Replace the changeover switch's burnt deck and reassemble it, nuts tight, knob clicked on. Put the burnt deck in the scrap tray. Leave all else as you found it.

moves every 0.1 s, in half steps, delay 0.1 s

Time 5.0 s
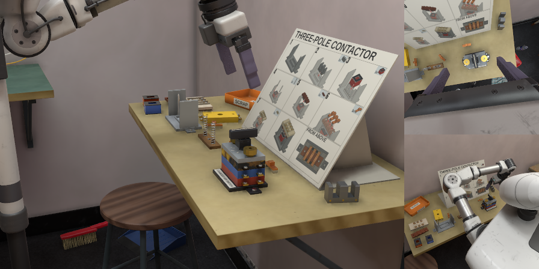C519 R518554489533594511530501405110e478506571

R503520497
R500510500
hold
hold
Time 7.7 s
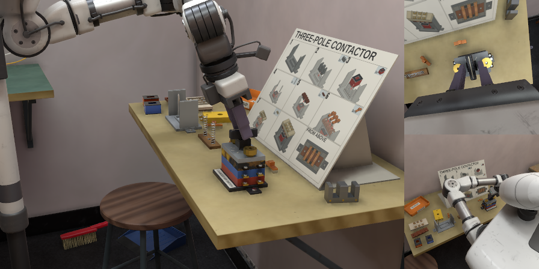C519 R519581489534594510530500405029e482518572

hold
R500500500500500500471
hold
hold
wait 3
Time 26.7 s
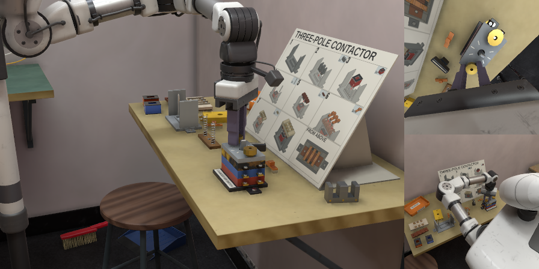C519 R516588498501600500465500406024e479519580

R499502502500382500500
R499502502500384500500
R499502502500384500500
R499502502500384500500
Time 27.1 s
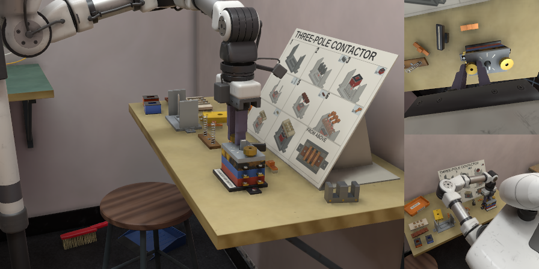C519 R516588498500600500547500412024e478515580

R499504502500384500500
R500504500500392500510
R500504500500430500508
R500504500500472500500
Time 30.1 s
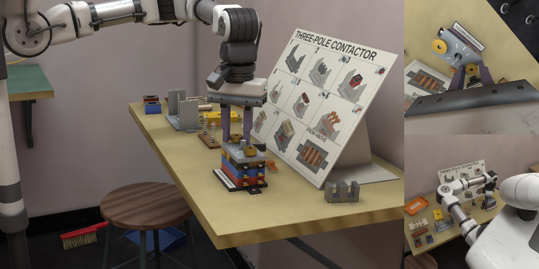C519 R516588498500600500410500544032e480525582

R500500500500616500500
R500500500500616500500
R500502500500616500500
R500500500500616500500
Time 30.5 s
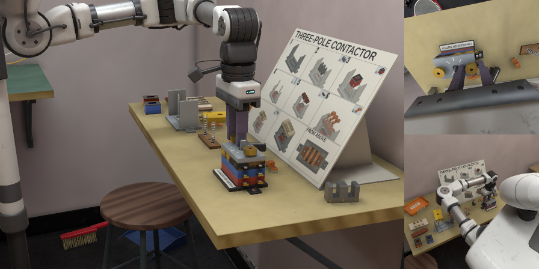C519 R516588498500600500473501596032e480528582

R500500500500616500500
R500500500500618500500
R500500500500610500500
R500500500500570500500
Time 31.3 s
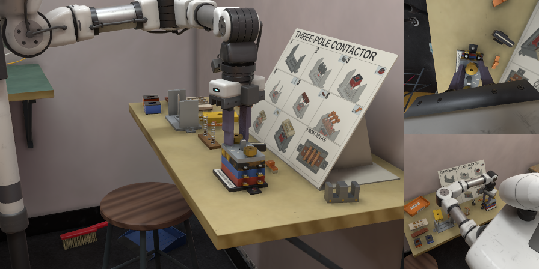C519 R516588498500600499577500564032e480530582

hold
hold
hold
hold
R500500500500454500500
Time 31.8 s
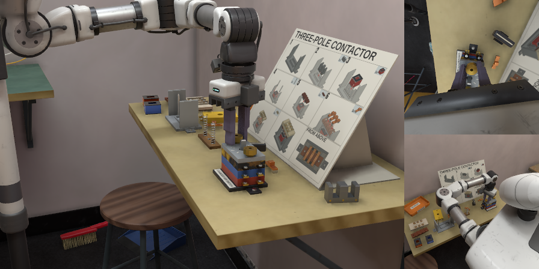C519 R516588498500600499577500564024e480531582

R500500500500408500500e501498498
R502500501502386501500
R502500501502384501500
R502500501502382501500
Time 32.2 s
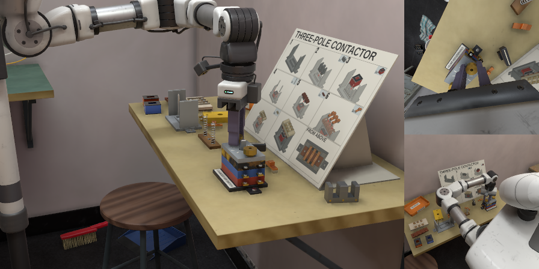C519 R516588498500600499525501597024e480530582

R502500501502382501500
R502500501502384501500
R502500501502384501500
R501500503502384501500e501496496
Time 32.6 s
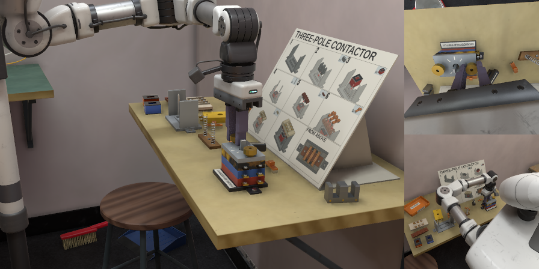C519 R516588498500600499444501583024e480527582

R501500503502384501500
R501500503501384503500
R501502503501382503500
R499502502499382502500
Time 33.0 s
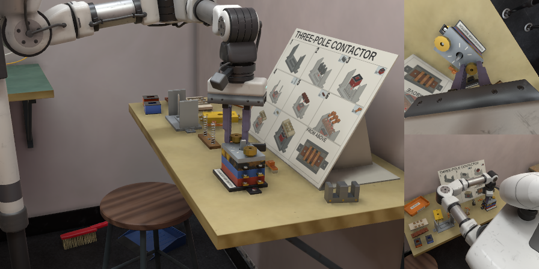C519 R516588498501600499403501525024e480526582

R499502502499384502500
R499502502499384502500
R499502502501384503500
R499502502501384503500
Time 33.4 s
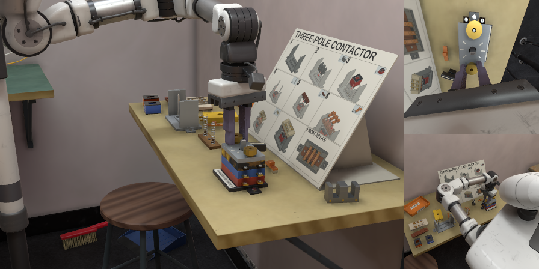C519 R516588498501600500423500436024e479523581

R499502502499384502500
R499502502500382500500
R499502502500382500500
R499502502500384500500
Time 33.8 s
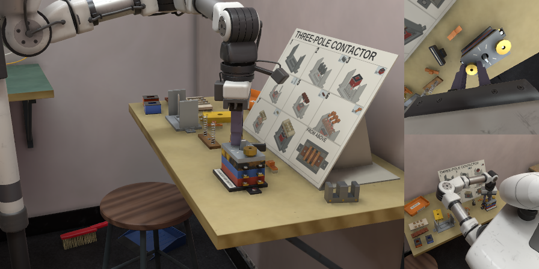C519 R516588498500600500496500400024e479519580

R499502502500384500500
R499502502500384500500
R499502502500384500500
R500502500500384500500
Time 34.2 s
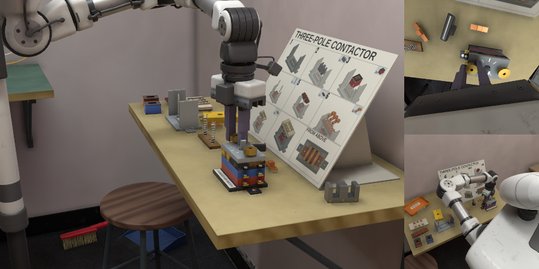C519 R516588498500600500572500430024e478514579

R500502500500392500510
R500502500500430500508
R500502500500472500500
hold
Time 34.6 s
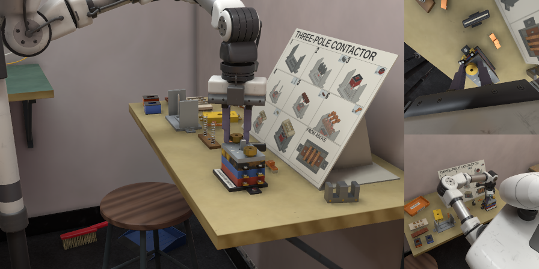C519 R516588498500600500599500485034e477510578

hold
hold
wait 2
R500500500500546500500
R500500500500592500500
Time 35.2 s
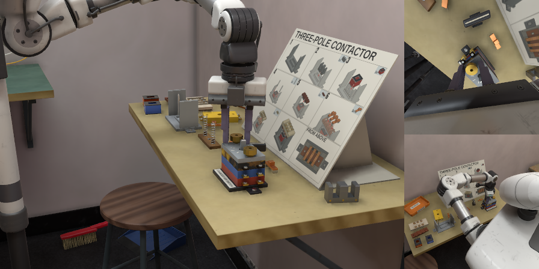C519 R516588498500600500599500483032e477509578

R500500500500614500500
R500500500500616500500
R500500500500618500500
R500500500500616500500
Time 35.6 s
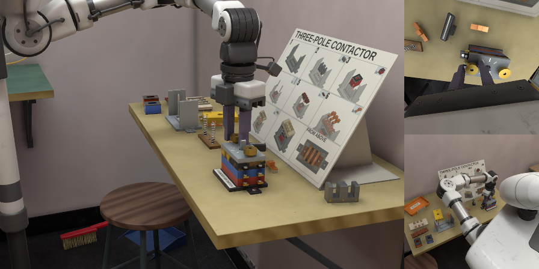C519 R516588498500600500555500417032e478514579

R500500500500616500500
R500500500500616500500
R500500500500616500500
R500500500500616500500
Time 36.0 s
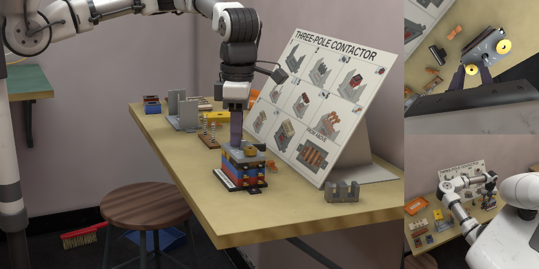C519 R516588498500600500475500403032e479518580

R500500500500616500500
R500500500500616500500
R500500500500616500500
R500500500499616502500e503526503
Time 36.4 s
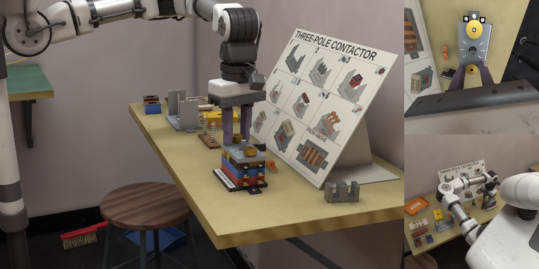C519 R516588498500600500412500453032e479522581

R500500500500618500500
R502500501500618500500
R500500500500616500500
R500498500500616500500
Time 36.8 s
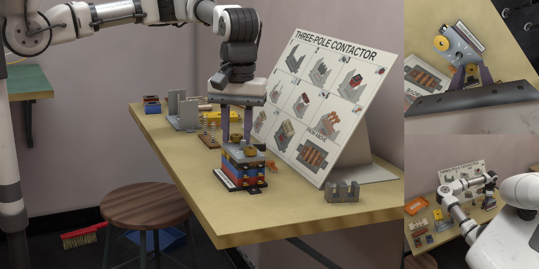C519 R516588498500600500406500535032e480526582

R500500500500616500500
R500500500500616500500
R500500500500616500500
R500500500500616500500
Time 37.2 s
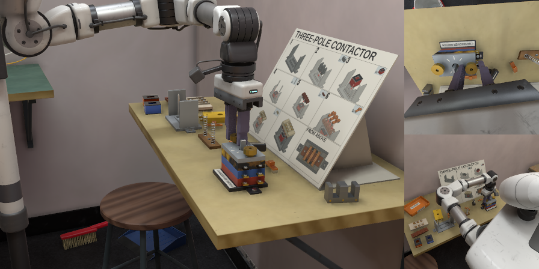C519 R516588498500600500463500593032e480528582

R500500500500616500500
R500500500500616500500
R500500500500616500500
R500500500500610500500
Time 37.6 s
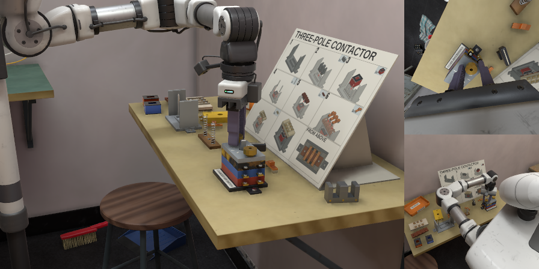C519 R516588498500600500544500590032e480530582

R500500500500570500500
R500500500500528500500
hold
R500500500500500500482
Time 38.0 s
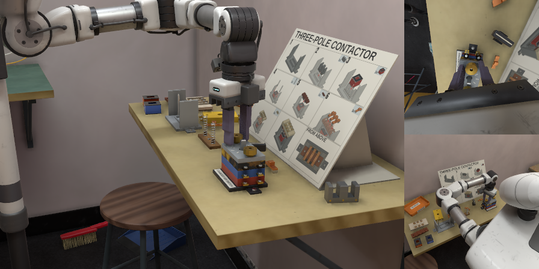C519 R516588498500600500577500564032e480531582

hold
hold
hold
hold
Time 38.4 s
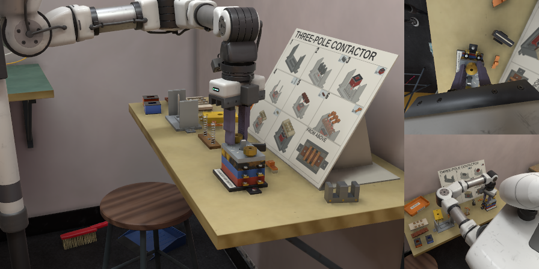C519 R516588498500600500577500564025e480531582

hold
R500500500500454500500
R500500500500410500500
R500500500500390500500
R502500501500388500500e501498498
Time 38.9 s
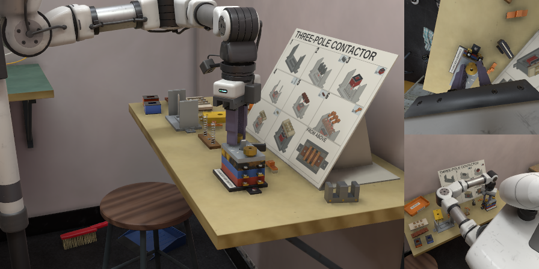C519 R516588498500600499545500589025e480530582

R502500501500388500500
R502500501500388500500
R502500501500388500500
R502500501500386500500
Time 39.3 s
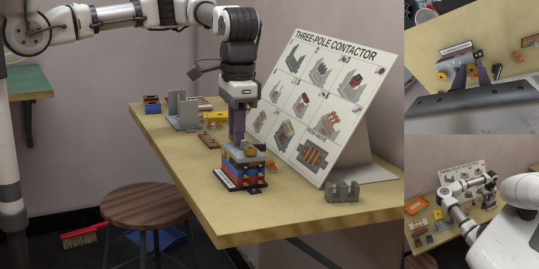C519 R516588498500600499467501594025e480529582

R502500501500386500500
R501500503500388500500
R501500503500388500500
R501500503499388502500
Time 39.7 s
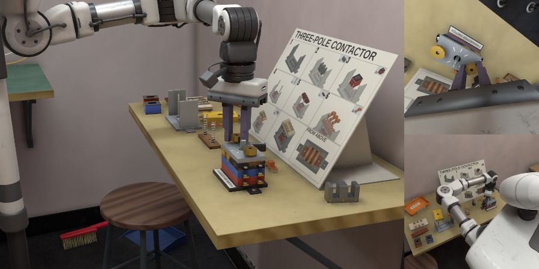C519 R516588498501600500409501541025e480526582

R499500502499388502500
R499500502499388502500
R499500502501388503500
R499500502499388502500
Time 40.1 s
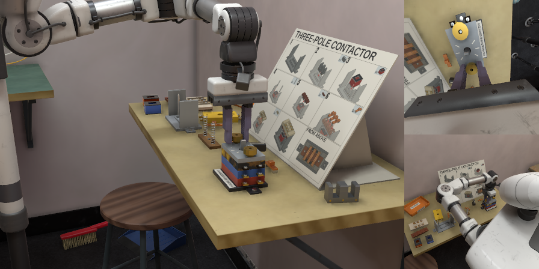C519 R516588498501600500407501463025e479523581

R499500502499386502500
R499502502499386502500e498492499
R499502502499388502500
R499502502499388502500
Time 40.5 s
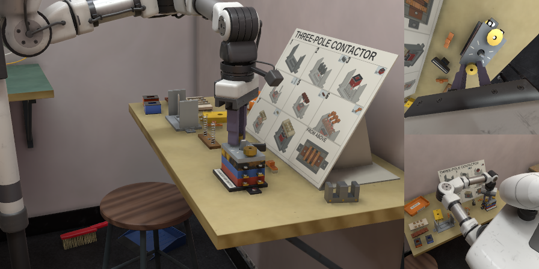C519 R516588498501600500463500407025e479520581

R499502502499388502500
R499502502499388502500
R499502502500388500500
R499500502500388500500
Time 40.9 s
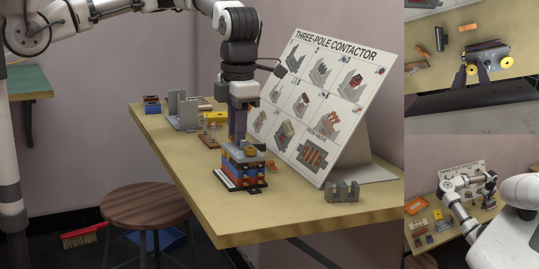C519 R516588498500600500541500409025e478516580

R499500502500388500500
R500498500500388500500
R500496500500386500500
R500496500500394500500
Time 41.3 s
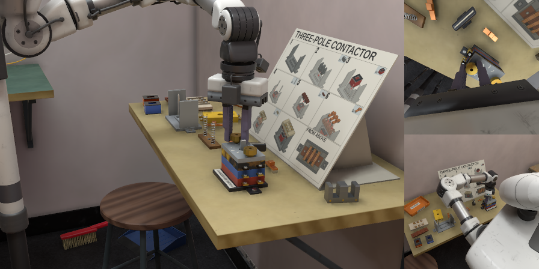C519 R516588498500600500594500467025e477512579

R500496500500432500500
R500496500500474500500
hold
hold
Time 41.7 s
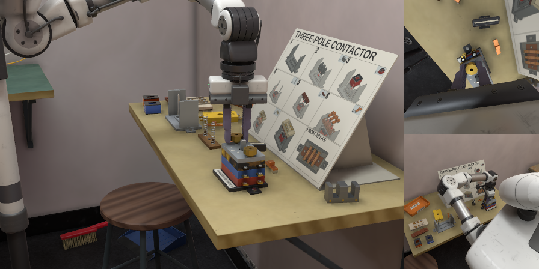C519 R516588498500600500600500507025e477508578

R500500500
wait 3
R500500500500500500510
R500500500500500500507
hold
hold
R500500500500502500500
R500498500500538500500
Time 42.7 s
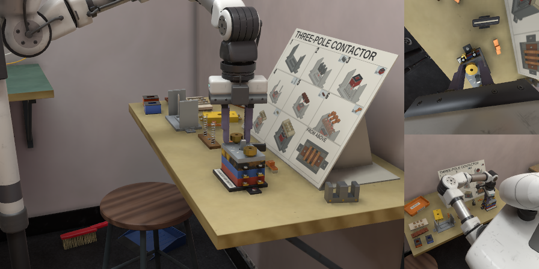C519 R516588498500600500600500507032e477508578

R500496500500582500500
R499498502500608500500
R500500500500616500500
R500500500500618500500
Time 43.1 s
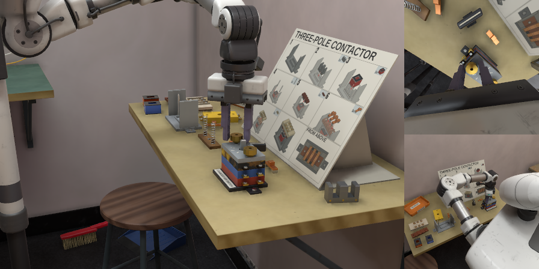C519 R516587498500600500592500460032e477511579

R500500500500616500500
R500500500500616500500
R500502500500616500500
R500500500500616500500
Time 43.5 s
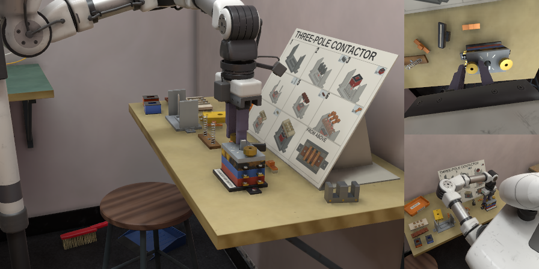C519 R516587498500600500531500405032e478516580

R500500500500616500500
R500500500500616500500
R500502500500616500500
R500502500498616499500
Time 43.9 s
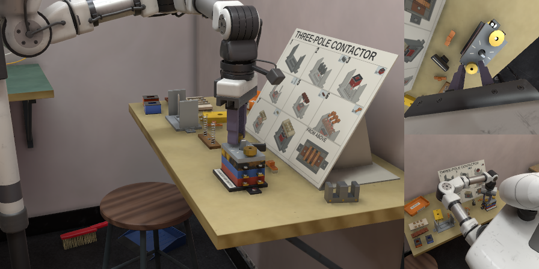C519 R516587498500600500451500413032e479520581

R500500500500616500500
R500500500500616500500
R500500500500616500500
R500502500500616500500
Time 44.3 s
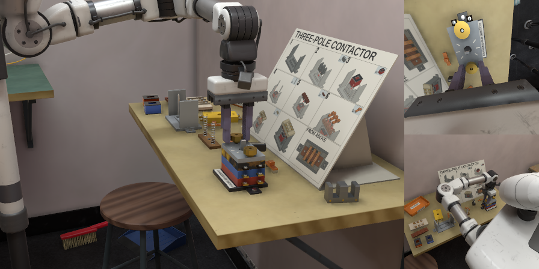C519 R516588498500600500402500478032e479523581

R500500500500618500500
R500500500500618500500
R500500500500616500500
R500502500500616500500
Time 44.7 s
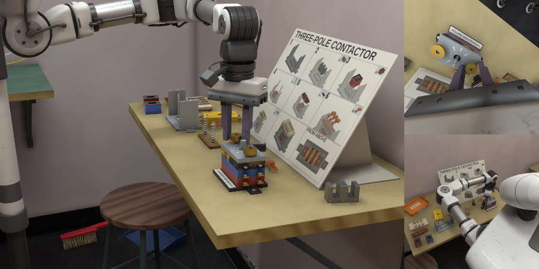C519 R516588498500600500419501558032e480526582

R500502500500616500500
R500500500500616500500
R500500500500616500500
R500500500500616500500
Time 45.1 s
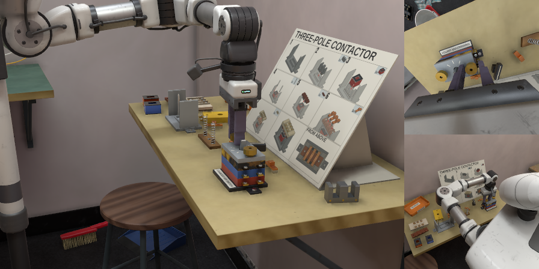C519 R516588498500600500489500599032e480529582

R500500500500614500500
R500500500500578500500
R500500500500534500500
hold
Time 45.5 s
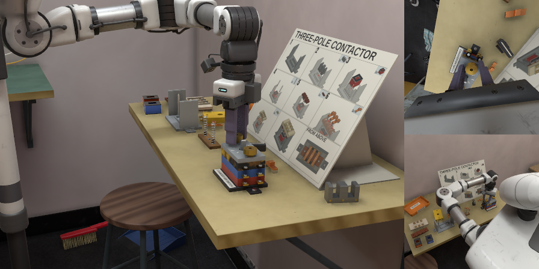C519 R516588498500600500559500581032e480530582

R500500500500500500483
hold
hold
hold
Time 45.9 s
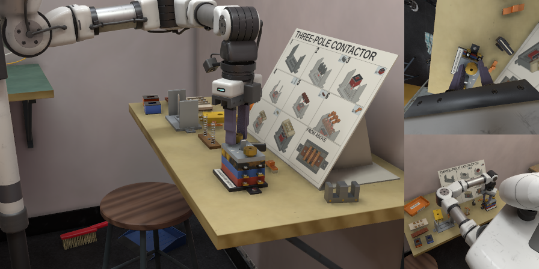C519 R516588498500600499561501579026e480530582

hold
hold
R500500500500454500500
R500500500500408500500e500500500
R500500500500386500500
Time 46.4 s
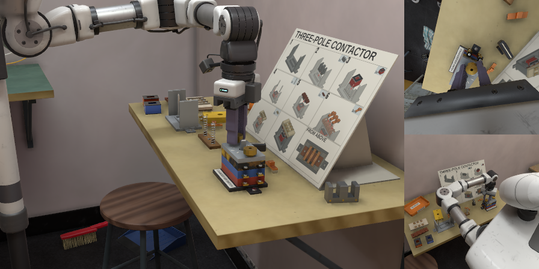C519 R516588498500600499552501586025e480530582

R500500500500384500500
R500500500502384501500
R500500500502384501500
R499502502500384500500
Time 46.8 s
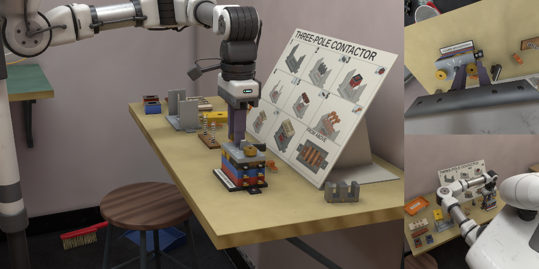C519 R516588498500600499462501593025e480529582

R499502502500382500500
R499502502502382501500
R499502502501384503500
R499502502499384502500
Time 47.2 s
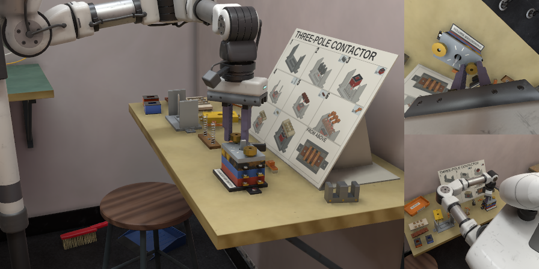C519 R516588498501600500406501534025e480526582

R499502502499384502500
R499502502501384503500e498490499
R499502502501384503500
R499502502499384502500
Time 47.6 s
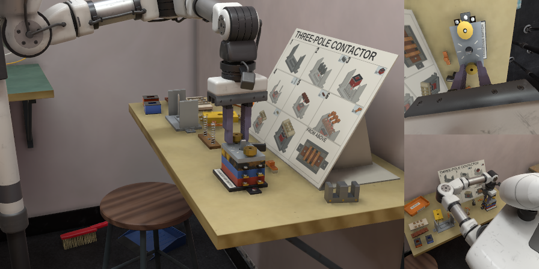C519 R516588498501600500412500453025e479523581

R499502502499384502500
R499502502499384502500
R499502502499382502500e498488499
R497502501499382502500
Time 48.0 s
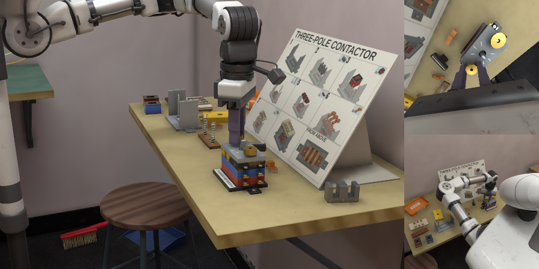C519 R516588498501600500476500403025e479519581

R497502501499384502500
R497502501499384502500
R497502501499384502500
R497500501500384500500
